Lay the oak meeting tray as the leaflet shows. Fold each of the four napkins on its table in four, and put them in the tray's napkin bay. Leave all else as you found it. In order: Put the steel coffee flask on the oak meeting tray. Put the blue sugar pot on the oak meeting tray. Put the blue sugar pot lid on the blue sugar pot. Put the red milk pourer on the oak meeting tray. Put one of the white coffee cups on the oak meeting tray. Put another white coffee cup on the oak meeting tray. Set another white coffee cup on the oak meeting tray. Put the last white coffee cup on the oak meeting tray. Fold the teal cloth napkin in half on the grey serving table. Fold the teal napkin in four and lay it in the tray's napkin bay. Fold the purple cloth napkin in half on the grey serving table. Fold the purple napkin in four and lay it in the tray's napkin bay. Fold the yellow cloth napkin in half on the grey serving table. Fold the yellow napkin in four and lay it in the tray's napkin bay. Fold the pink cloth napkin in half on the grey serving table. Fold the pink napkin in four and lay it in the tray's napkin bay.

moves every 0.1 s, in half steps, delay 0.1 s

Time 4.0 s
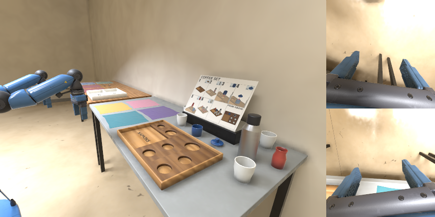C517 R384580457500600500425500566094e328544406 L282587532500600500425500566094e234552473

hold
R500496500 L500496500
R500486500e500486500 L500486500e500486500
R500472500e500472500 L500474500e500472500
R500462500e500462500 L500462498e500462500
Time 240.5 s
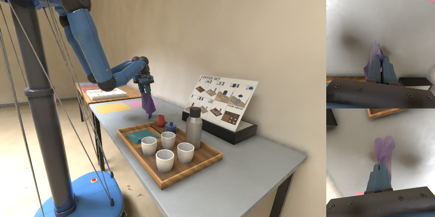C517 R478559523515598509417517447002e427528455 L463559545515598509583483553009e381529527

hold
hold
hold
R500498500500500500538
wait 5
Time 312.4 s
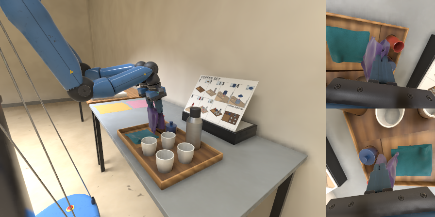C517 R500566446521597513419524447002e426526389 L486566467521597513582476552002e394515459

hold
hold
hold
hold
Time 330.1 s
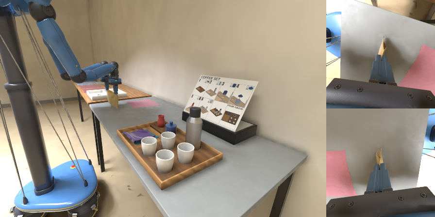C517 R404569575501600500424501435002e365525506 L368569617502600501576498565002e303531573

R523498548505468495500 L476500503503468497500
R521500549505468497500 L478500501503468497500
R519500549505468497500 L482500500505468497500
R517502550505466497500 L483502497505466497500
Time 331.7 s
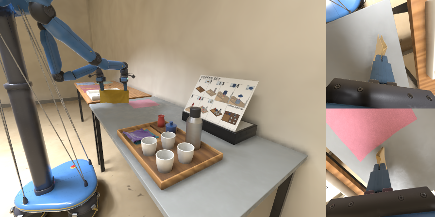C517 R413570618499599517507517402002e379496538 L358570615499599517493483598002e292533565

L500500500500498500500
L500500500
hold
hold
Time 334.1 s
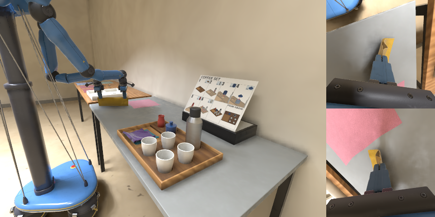C517 R415586598498595531508531405002e373519513 L359587594498595532493468594002e282533562

R505532464513500501500 L503532465512500499500
R503532465513500501500 L503532465511500502500
R502532463513500501500 L505532464511500502500
R503532465513500501500 L505530464510500500500
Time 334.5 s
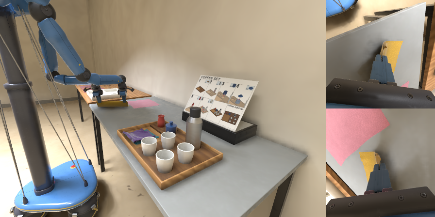C517 R415593591497592539507539408002e371523506 L360593587497592540493460591002e282533563

R503530469510500500500 L503526467510500500500
R502524473508500500500 L500524471508500500500
R501518475506500501500 L501520477506500501500
R501518475506500501500 L501518477504500501500
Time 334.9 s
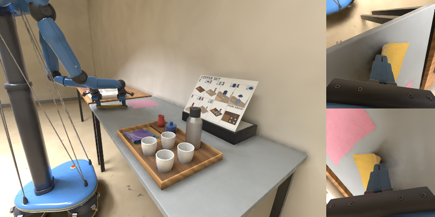C517 R416599583496589546507546412002e368527497 L361600579497588547493453588002e285533564

R501518477 L503516477504500501500
R502516479504500499500 L502514479504500499500
R503512485 L501512485502500500500
R500504492502500500500 L500506492
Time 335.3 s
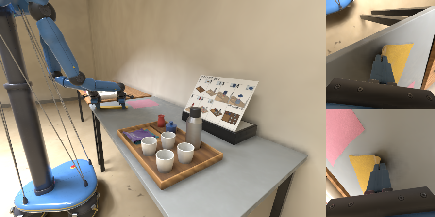C517 R416603579496587549507549413002e367528495 L361603575497587549493450587002e287533563

hold
R500500500 L500500500
L500500500502500500500
hold
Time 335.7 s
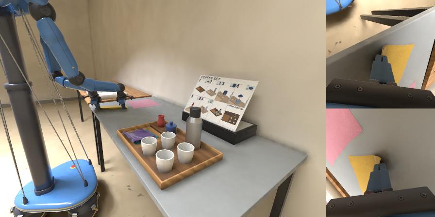C517 R416603579496587549507549413002e366528494 L361603575497587549493450587002e287533563

hold
R500500500500500500520 L500500500500500500520
hold
hold
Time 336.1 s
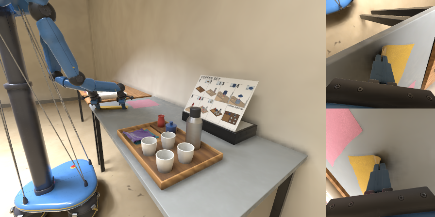C517 R417603579496587549507549413002e367528494 L361603575497587550493450586004e287533563

hold
hold
hold
hold
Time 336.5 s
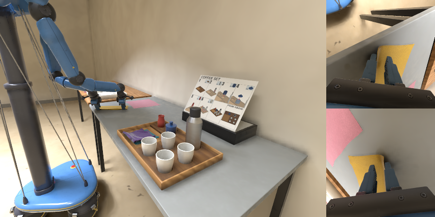C517 R417603579496587549507549413022e367528494 L361603575497587550493450586022e287533563

hold
R500494492 L500494492
R501486484 L501486484
R500480473 L503480475
R501474467500502500503 L502476471498500500503
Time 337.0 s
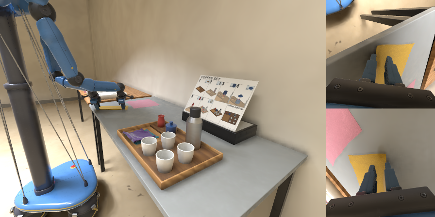C517 R417601576496587549507549413022e366529492 L361601572497587550493450586022e288533563

R502470469496506501500 L502470479496506501500
R501466475492512500507 L503464495494512501507
R495464485488518501500 L503464522488520501500
R491464496484524501505 L505464542484526499505
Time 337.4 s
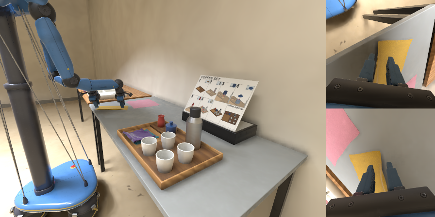C517 R417593569500590545499545410029e361531487 L362593570501589545502455589029e284533564

R488464501482528500500 L505464550482528502500
R488464501482530502503 L507464550482528502503
R487468497482530504500 L510468547484528503500
R487474497484530503500 L514474544487530505500
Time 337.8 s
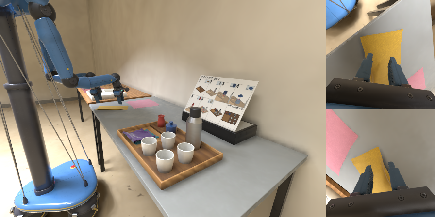C517 R414585569507595531478532408037e359530489 L364586581508595531522468592037e279532563

R485480495487530505500 L515480542489532504500
R483484496489532504503 L515484542491532504503
R481490496491532504500 L516488537491532504500
R478494494491532504500 L518492535493532504500
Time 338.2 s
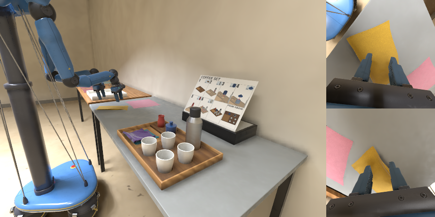C517 R411582568510597521458524412040e359530490 L367582589511597521542476588040e282533562

R478496494493532504500 L519496533495532503500
R479498496495532505500 L520498528495534505500
R477500497495532505500 L522500526495534505500
R475500499493532506500 L522500526495532505500
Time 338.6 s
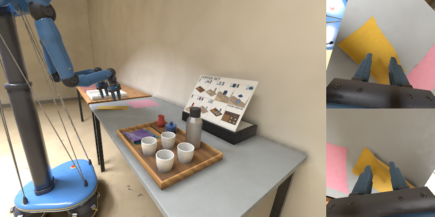C517 R405581567512599513435517426040e358530491 L372582597512598513566483573040e290533564

R476500501493532506500 L522498524495532505500
R476500501495534505500 L521498522495534505500
R474500503497534507500 L523500520497534505500
R475500505495532507500 L524500517497532507500
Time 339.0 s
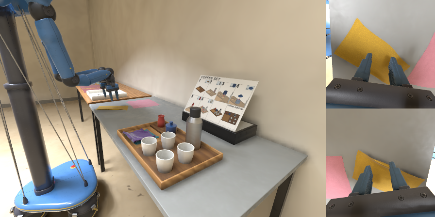C517 R399581568510599506417511445040e357530493 L377582602510599506583488554040e298532567

R475500507495532507500 L522498516497532507500
R475498509497532507500 L521498514497532507500
R476498511497532507500 L523500511497532507500
R476500511497532507500 L523498511497532507500
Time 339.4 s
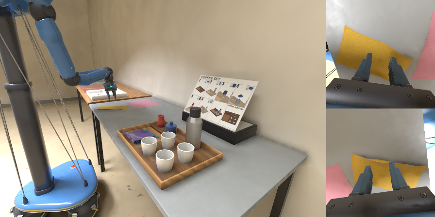C517 R395581570506600502407506464040e357529496 L381582605506600502593493535040e304531570

R478500513497532507500 L521498510499532506500
R481500514499530506500 L518500508499530506500
R484500512499524506500 L513500505499524504500
R489500506499516504500 L509498502501516504500
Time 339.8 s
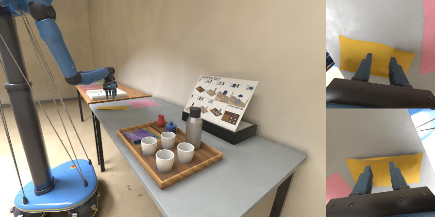C517 R390582573501600500401501487040e358528499 L386582607502600500599498513040e311529574

R495498503 L504498499500508502500
L502498500
hold
hold
R498510502 L499510496
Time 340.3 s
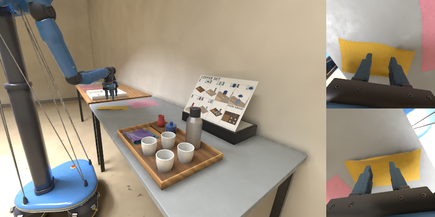C517 R389581573500600499400500492040e358528500 L386582607501600500600499507040e313528575

R497522505 L498520492
R497534505 L497534486
R497546507502502500500 L499546484
R495552507 L498552482
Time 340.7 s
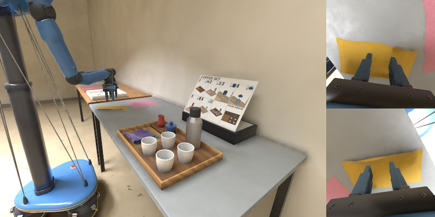C517 R389586574500600499400500491040e358528501 L386586606501600500600499507040e313529574

R495552507 L498552480
R497544505 L499544484
R498534502 L498534492
R498526502 L499526496
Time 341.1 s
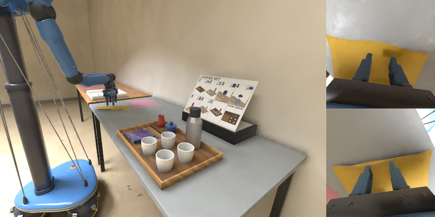C517 R388597575500600500400500492040e358527502 L386597602500600500600500507040e312529573

R498524500 L499524496
R500522500 L500522498
R500522500 L500522500
R500522500 L500522500
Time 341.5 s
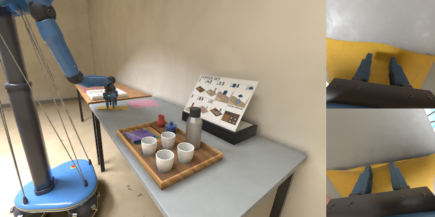C517 R388604576500600500400500492040e359526504 L386603601501600500600499507040e313529573

R500518500 L500520500
R500512498 L500510500
hold
L500502500
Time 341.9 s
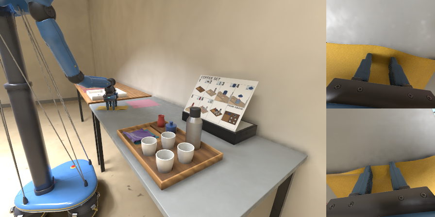C517 R388607576500600500400500492040e359526504 L386607601501600500600499507040e313529573

hold
R500502500500500500492 L500502500500500500492
hold
L500504500
R500504500
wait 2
